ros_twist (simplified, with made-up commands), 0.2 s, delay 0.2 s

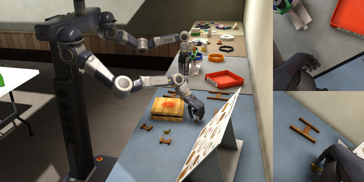R 677 -28 878, 0 0 -100, 99 -11 0, 17, tips 15 25 124, 15 70 126, 6 43 74, -10 40 66, -21 39 60. L 553 404 962, 11 -67 -73, 9 -73 68, 60, tips 15 -9 125, 21 -84 125, 4 -84 125, -12 -84 122, -27 -87 109. Base. Camera 800 -1313 1658, -30 85 -44, 95 31 -5

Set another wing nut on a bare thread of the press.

right_twist: {linear: {x: 0.003, y: 0.000, z: -0.016}, angular: {x: 0.00, y: 0.00, z: 0.00}}
right_gripper: {position: 0.017}
right_thumb: {thumb_x: 0.000, thumb_y: 0.000, thumb_z: 0.000}
right_index: {index_x: 0.000, index_y: 0.000, index_z: 0.000}
right_middle: {middle_x: 0.000, middle_y: 0.000, middle_z: 0.000}
right_ring: {ring_x: 0.000, ring_y: 0.000, ring_z: 0.000}
right_little: {little_x: 0.000, little_y: 0.000, little_z: 0.000}
left_twist: {linear: {x: 0.000, y: 0.000, z: 0.000}, angular: {x: 0.00, y: 0.00, z: 0.00}}
left_gripper: {position: 0.060}
left_thumb: {thumb_x: 0.000, thumb_y: 0.000, thumb_z: 0.000}
left_index: {index_x: 0.000, index_y: 0.000, index_z: 0.000}
left_middle: {middle_x: 0.000, middle_y: 0.000, middle_z: 0.000}
left_ring: {ring_x: 0.000, ring_y: 0.000, ring_z: 0.000}
left_little: {little_x: 0.000, little_y: 0.000, little_z: 0.000}
cmd_vel: {linear: {x: 0.000, y: 0.000}, angular: {z: 0.00}}
